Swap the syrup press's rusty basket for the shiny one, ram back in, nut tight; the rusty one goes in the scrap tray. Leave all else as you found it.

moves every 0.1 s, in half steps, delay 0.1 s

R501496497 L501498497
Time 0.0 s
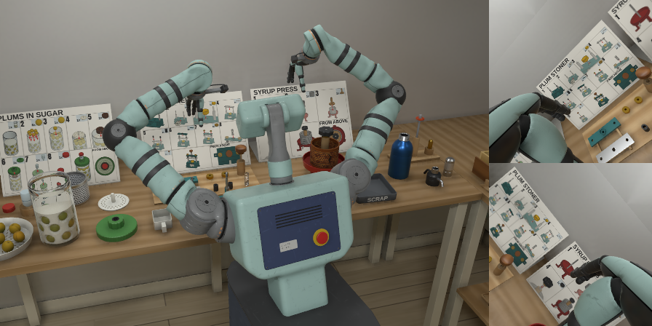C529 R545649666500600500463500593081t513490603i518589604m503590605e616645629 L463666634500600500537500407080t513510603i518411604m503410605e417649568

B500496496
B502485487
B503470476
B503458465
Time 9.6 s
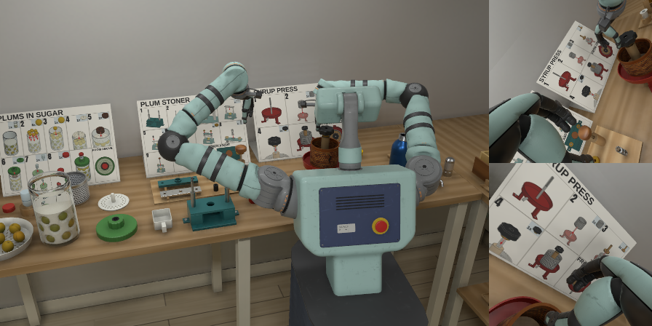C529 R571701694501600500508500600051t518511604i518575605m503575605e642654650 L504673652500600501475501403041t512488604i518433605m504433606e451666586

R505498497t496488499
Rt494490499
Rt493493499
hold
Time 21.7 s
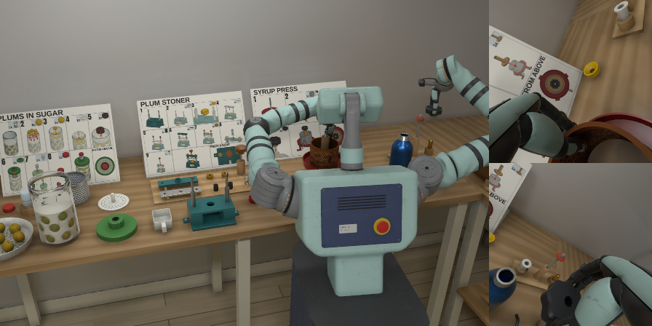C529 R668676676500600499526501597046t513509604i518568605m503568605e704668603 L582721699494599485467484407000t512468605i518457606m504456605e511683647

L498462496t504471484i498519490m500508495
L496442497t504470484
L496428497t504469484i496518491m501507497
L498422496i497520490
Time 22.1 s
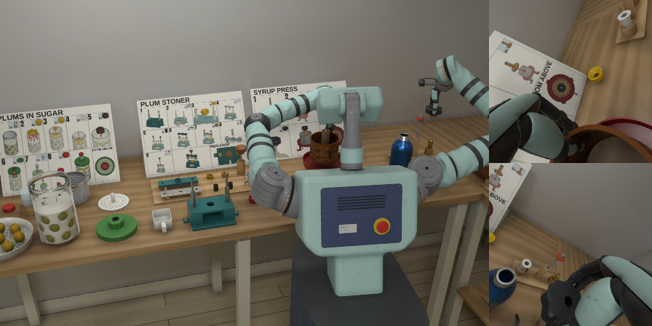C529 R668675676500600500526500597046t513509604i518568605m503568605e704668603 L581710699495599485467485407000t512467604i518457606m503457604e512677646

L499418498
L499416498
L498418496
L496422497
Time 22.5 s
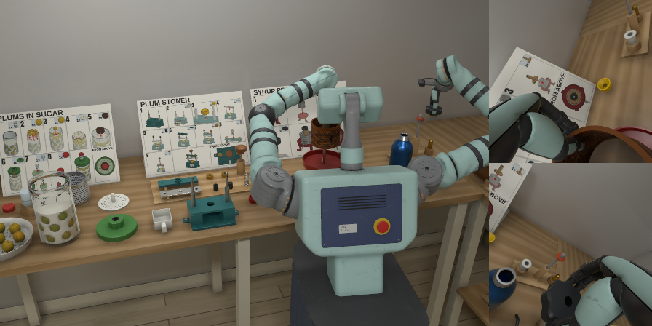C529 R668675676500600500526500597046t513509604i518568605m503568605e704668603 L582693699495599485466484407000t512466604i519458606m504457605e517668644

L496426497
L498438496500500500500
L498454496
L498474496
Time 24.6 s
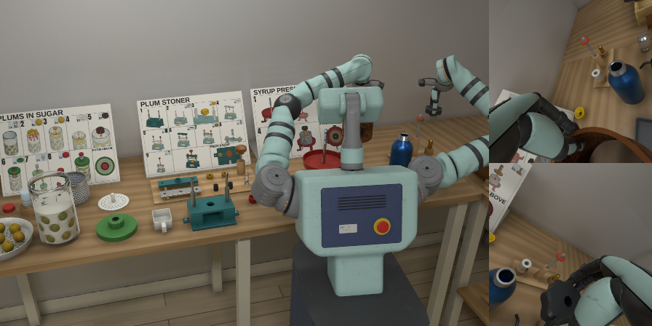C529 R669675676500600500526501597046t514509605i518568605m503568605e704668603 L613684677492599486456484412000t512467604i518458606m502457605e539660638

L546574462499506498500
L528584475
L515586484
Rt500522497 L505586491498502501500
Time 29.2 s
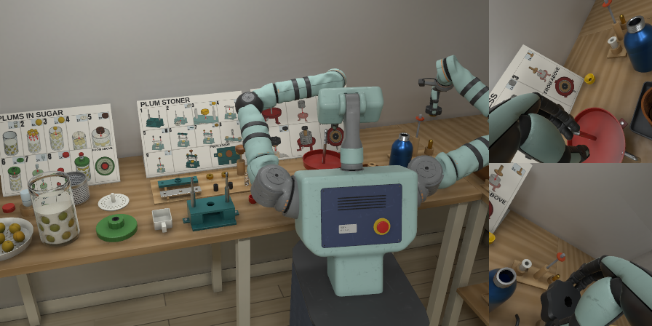C529 R668675676500600500526501597046t513509605i518568605m503568605e704668603 L574690670499599485481485403018t513476604i517445605m503446605e499656636

L364504499499472503500
L364504499498472501500e405516455
L364506499498474501500
L364506499497474504500
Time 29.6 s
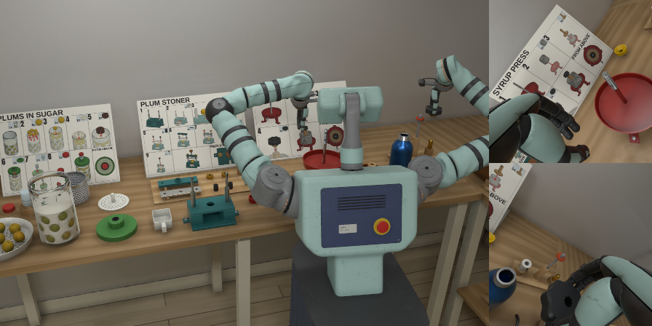C529 R668675676500600500526500597046t513509605i518568605m503568605e704668603 L545691670502599485501485401018t513476604i517445605m503446605e476659624

L365508501497474504500
L365510501499474503500
Rt500522496m501493499 L364514499498472501500
L364516499498472501500
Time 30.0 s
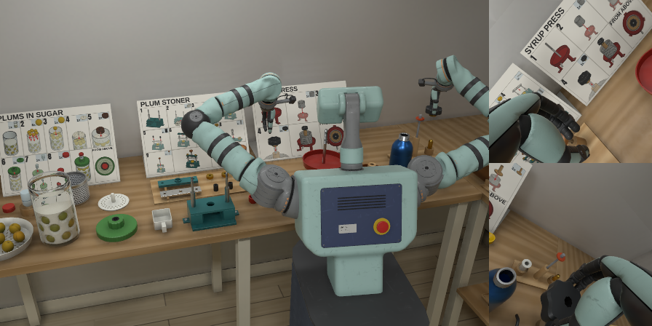C529 R668675676500600500526501597046t512509605i518568605m503568605e704668603 L516694671505599485521484403018t513476604i517445605m503446605e461663609

L367518500499474503500
L367522500499474503500
L367524500501474502500
L369526499501474502500
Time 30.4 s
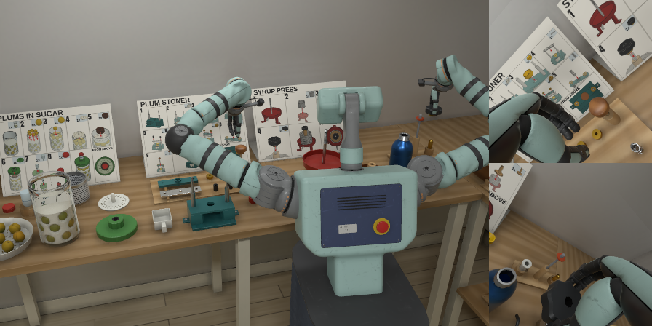C529 R668675676500600500526500597046t511509604i518568605m503568606e704668603 L487698671508599486539484409018t513476604i517445605m503446605e452669595

L368528497499474503500
L369532499499474503500
Rt503522497 L370534498501474502500
L370536498501474502500
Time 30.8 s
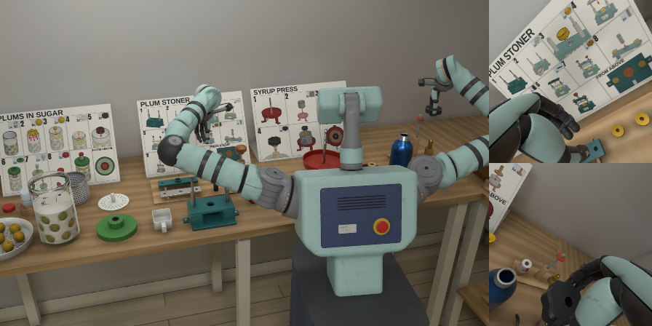C529 R668675676500600500526500597046t511509604i518568605m503568606e704668603 L458705671510599487556484419018t513476604i517445605m503446605e449672586

L371538500501474502500
L371538500501476502500
L372538498501476502500
L375538498500474504500
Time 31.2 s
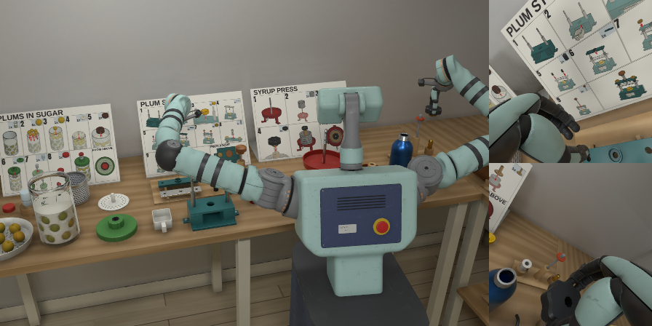C529 R668675676500600500526500597046t512509605i518568605m503568606e704668603 L430714671513599489570483431018t513476604i517445605m503446605e448674585

L384536499500476504500
L399530498501480502500
L426522498501486502500e507512537
L453514499500490504500
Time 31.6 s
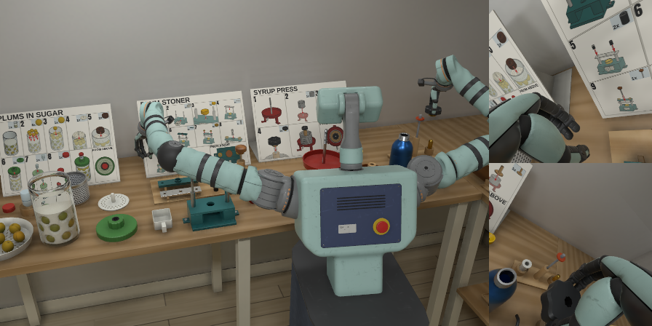C529 R668675676500600500526500597046t512509605i518568605m503568606e704668603 L408720671515598491580482442018t513476604i517445605m503446605e449678592

L477504498
hold
L501498497
hold
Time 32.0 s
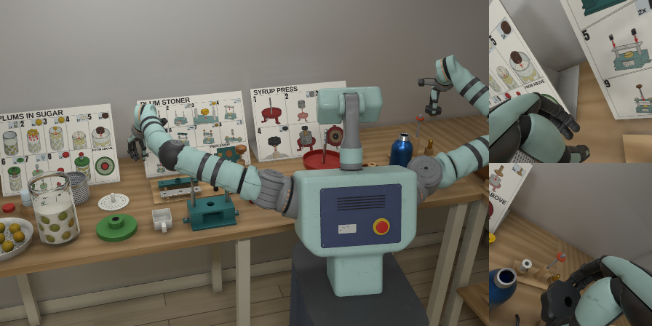C529 R668675676500600500526500597046t512509605i518568605m503568606e704668603 L405721671513599491581484444018t513476604i517445605m503446605e449678593

hold
hold
L504498500
hold
hold
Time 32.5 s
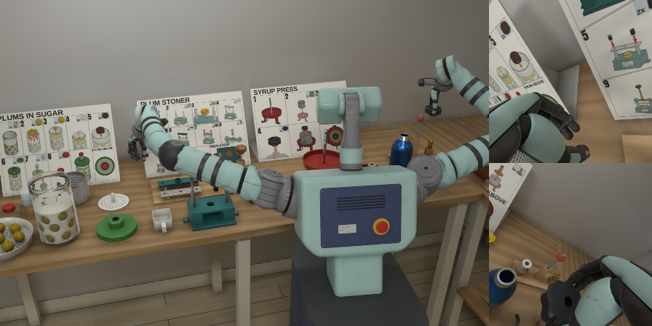C529 R668675676500600500526500597046t512509605i518568605m503568606e704668603 L405722671513599491581484444018t513476604i517445605m503446605e449678593

hold
B499504500
B498513500
B497525500
B495536500
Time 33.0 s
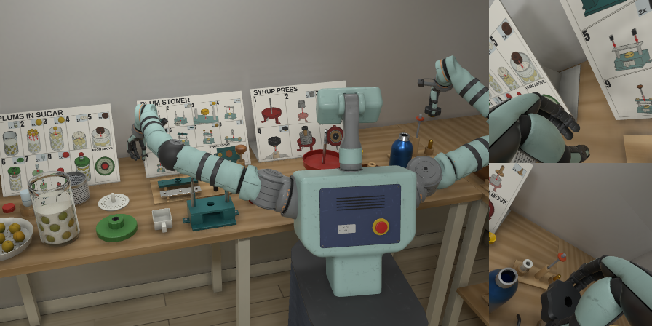C529 R666676675499600499526501597046t512509605i518568605m503568606e699668602 L403721671512599491581485444018t513476604i517445605m503446605e443678592

B493545501
B493553501
B492559500
B491562500
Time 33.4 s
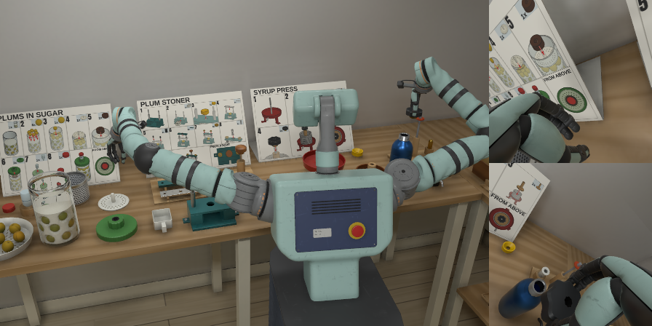C529 R643675669500600500525500597046t512509605i518568605m503568606e676668596 L381721665513599491581484444018t513476604i517445605m503446605e421678586

B491563501
B492561501
B492557501
B492551501
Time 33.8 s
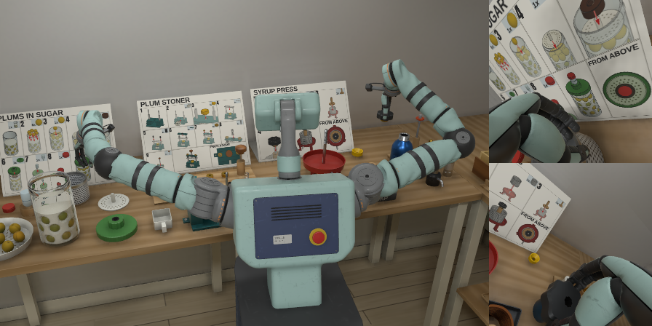C529 R616675663500600500525500597046t512509605i518568605m503568606e650668590 L353722658513599491581484444018t513476604i517445605m503446605e394678579

B494543500
Rt503522496 B496533500
B497522500
B498510500
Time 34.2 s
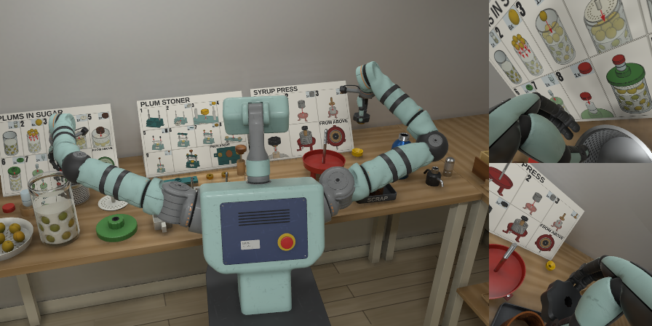C529 R599675658500600500525500597046t513509605i518568605m503568606e635668586 L336722653513599491581484444018t513476604i517445605m503446605e380678575

hold
hold
hold
hold
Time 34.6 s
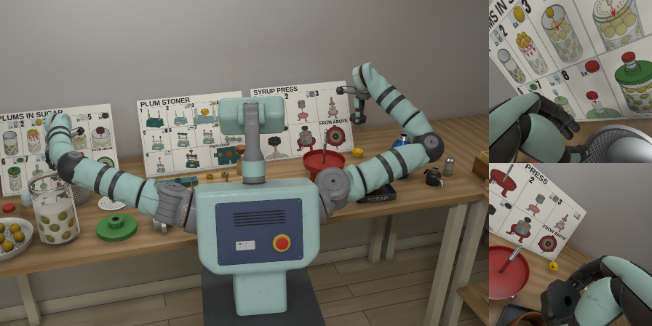C529 R599676658500600499525501597046t514509604i518568605m503568606e635668586 L336721653513599491581484444018t513476604i517445605m503446605e379678575

L498514505
L503530514
R504498498 L505544511
L503552501t500498500i500503500m500503500
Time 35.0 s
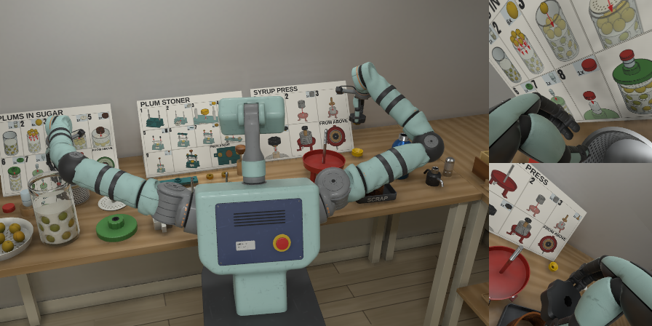C529 R598675658500600500525500597046t514509604i518568605m503568606e635668586 L336727655513599491581484444018t513476604i517445605m503446605e379680577

L501544497t500496500i500505500m500505500
Rt500522497 L501530497m500505500
L503514496t500497500i500505500m500505500
Lt500497500i500505500m500505500
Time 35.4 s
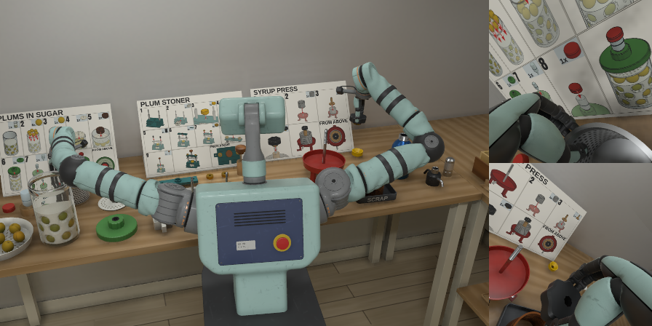C529 R598675658500600500525500597046t513509605i518568605m503568606e635668586 L336736655513599491581484444010t513473604i517450605m503450605e379682577

Lt500497500i500505500m500505500
Lt500497501i500506500m500505500
Lt500497501i500505500m500504500
Lt500496500
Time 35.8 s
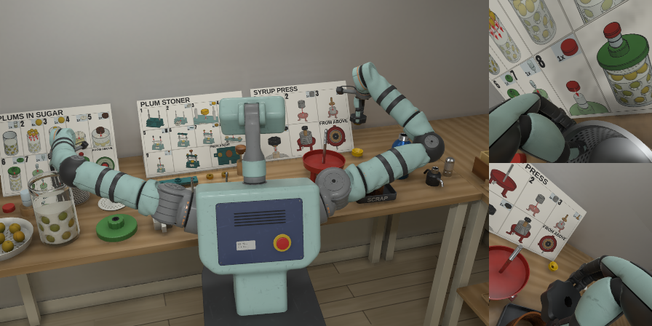C529 R598675658500600500525500597046t513509605i518568605m503568606e635668586 L336736655513599491581484444002t513470605i517455606m503456606e379682577

Lt500494499m500501499
Lt501488496i499509497m500504498
Lt502478491i499516493m501508496
Lt504471485i498521489m501511494
hold
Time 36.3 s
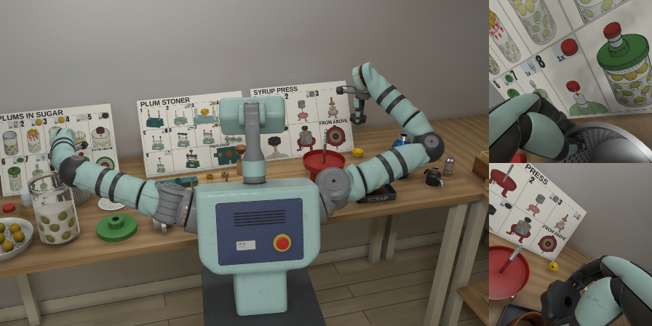C529 R598675658500600500525500597046t513509605i518568605m503568606e635668586 L336736655513599491581484444000t513468605i516458605m504458605e379682577

Lt504471484i499520489
hold
hold
L501472497
L501444497
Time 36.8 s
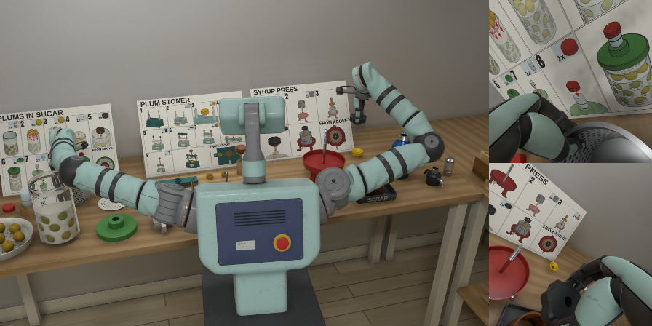C529 R598675658500600500525500597046t513509605i518568605m503568606e635668586 L336736655513599491581484444000t513468604i518458605m505458605e379682577

L508418498500502500500
L522398500500504500500
L551396504500510500500
L580408508499516498500
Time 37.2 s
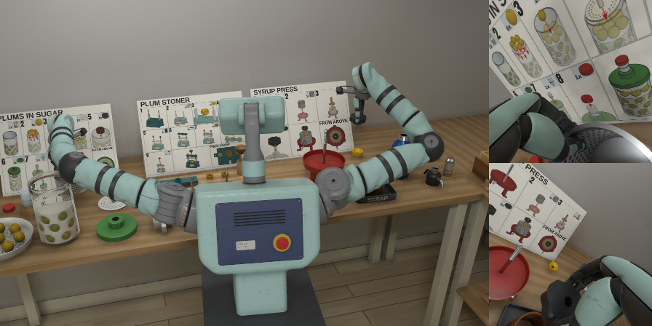C529 R598675658500600500525500597046t513509605i518568605m503568606e635668586 L339717656512599491580485442000t513468604i518459605m505458605e380677576

L602432513499522498500
L619452516499526498500
L626460517499526498500e508482507
L629464518499526498500
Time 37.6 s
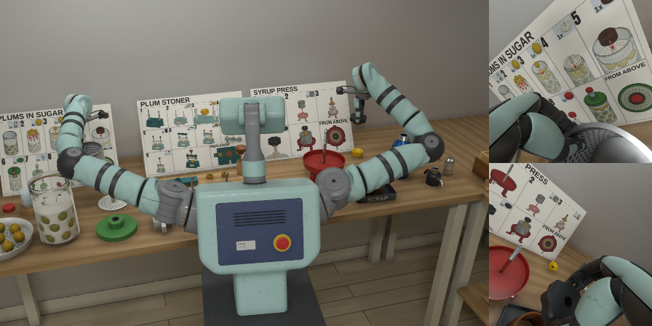C529 R598675658500600499525501597046t513509605i518568605m503568606e635668586 L362704659511599489569485429000t513468604i518459605m505458605e380673574

L629464518499528498500
L628464516499528498500
L628466516499528498500
L628468516499528498500t505471485i498519490m499511494
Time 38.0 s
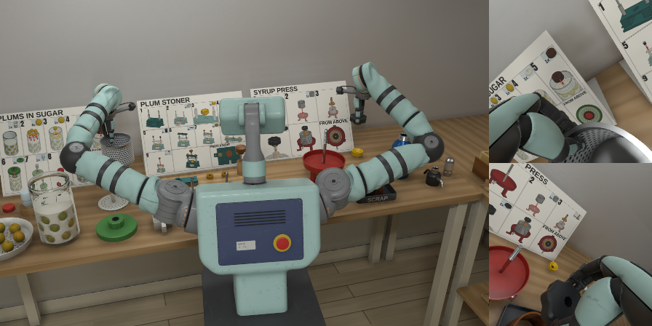C529 R598675658500600500525500597046t513509605i518568605m503568606e635668586 L390697663508599488553486417000t513468604i518459605m505458605e383670579

L628470516497526499500
L626472517497526499500
L626474517499526498500
L625474515501526497500m500509495
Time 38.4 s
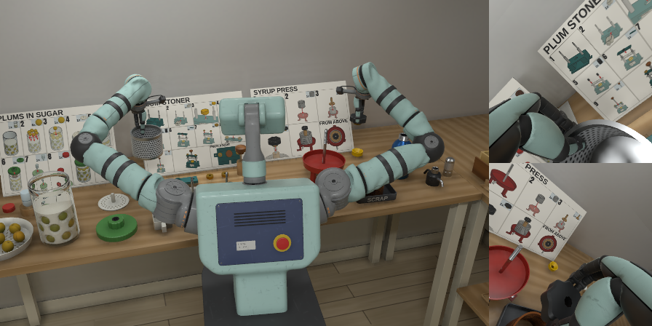C529 R598675658500600499525500597046t513509605i518568605m503568606e635668586 L417691667505599486536485408000t514468604i517458605m504459605e390666591

L622476514499528498500
L621478515499526498500
L621480515499526498500e561482557
L621480515499526498500e566484554
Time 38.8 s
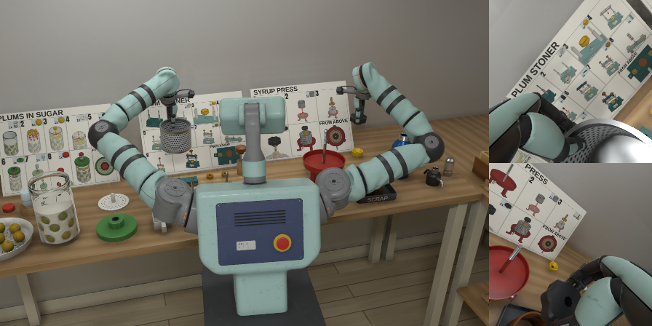C529 R598675658500600500525500597046t513509605i518568605m503568606e635668586 L444687672502599485516484403000t514468604i517458605m504459605e402662603

L620480513501526497500e573486554
L618484514501526497500
L618484514502526499500
Rt502522496 L618484514502526499500
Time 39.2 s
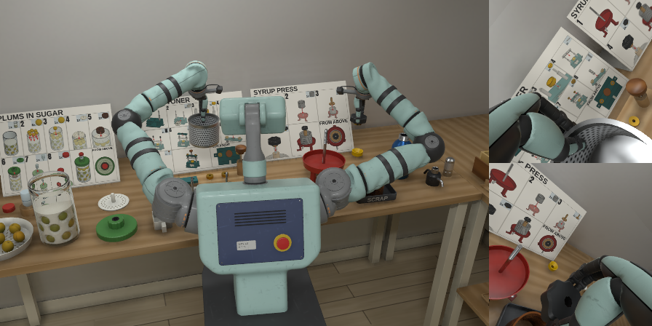C529 R599675658500600499525500597046t513509605i518568605m503568606e635668586 L471683675499599484496484401000t514468604i517458605m504459605e419659614

L618486514501526497500
L616486515501524497500
L609486514502524499500
L596486511502522499500
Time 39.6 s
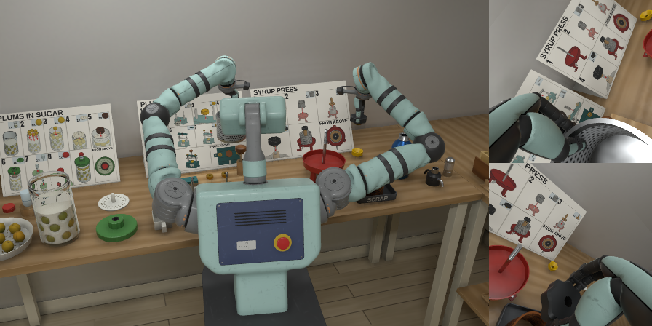C529 R599676658500600500525500597046t513509605i518568605m503568606e635668586 L498681679496599484478484404000t514468604i517458605m504459605e440659621

L575488508502516499500
L549492505502510499500
L521496501
L502496499501502497500
